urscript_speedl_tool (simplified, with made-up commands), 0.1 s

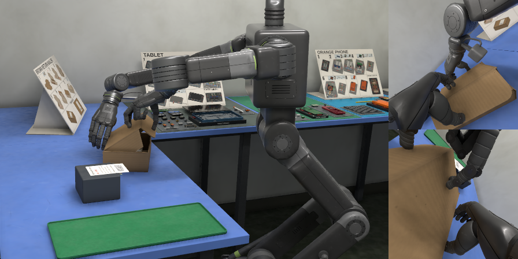R -296 562 1740, -20 98 1, -4 0 -100, 60, tips 15 9 124, 21 84 125, 4 84 125, -12 85 122, -27 87 109. L -162 485 1715, -11 99 3, 99 11 5, 68, tips 15 -5 125, 24 -88 126, 6 -88 125, -10 -40 65, -22 -39 59. Base. Camera 623, 1 28 96, 100 -4 0

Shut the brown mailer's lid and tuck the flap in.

right: speedl(in_tool([0.000, 0.000, 0.000, 0.00, 0.00, 0.00]), a=5)
right: rq_move(94)
right: set_thumb([0.000, 0.000, 0.000])
right: set_index([0.000, 0.000, 0.000])
right: set_middle([0.000, 0.000, 0.000])
right: set_ring([0.000, 0.000, 0.000])
right: set_little([0.000, 0.000, 0.000])
left: speedl(in_tool([0.001, -0.013, 0.020, 0.56, 0.00, -0.01]), a=5)
left: rq_move(175)
left: set_thumb([0.000, 0.000, 0.000])
left: set_index([0.000, 0.000, 0.000])
left: set_middle([0.000, 0.000, 0.000])
left: set_ring([0.000, 0.000, -0.013])
left: set_little([0.005, -0.005, -0.013])
set_base([0.000, 0.000, 0.00])
